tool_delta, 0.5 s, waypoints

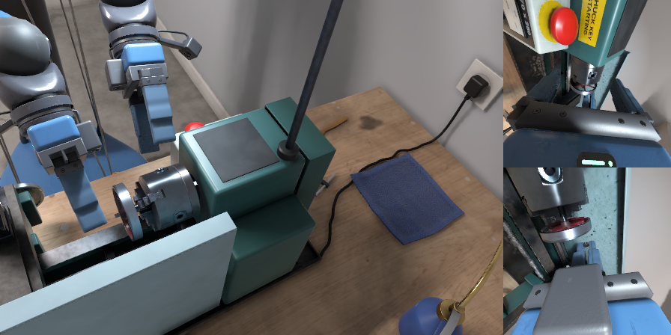R -134 461 264, 47 57 -67, 29 -82 -50, 9. L -72 440 387, 29 57 -77, 29 -82 -50, 94. Camera 682, 11 78 62, 99 -14 0

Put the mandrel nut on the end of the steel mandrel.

R505485503500500500491 L500500500
